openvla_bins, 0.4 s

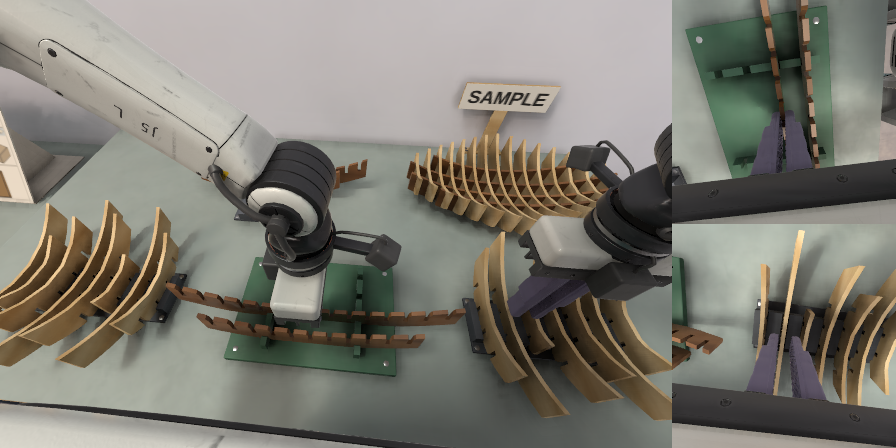R 269 116 393, 0 63 78, 100 8 -6, 17. L -35 134 431, 0 63 78, -9 78 -62, 5. Base. Camera 466, 0 -63 -78

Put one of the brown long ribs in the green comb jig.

128 128 128 128 128 128 33 128 130 130 128 128 128 0 128 128 128
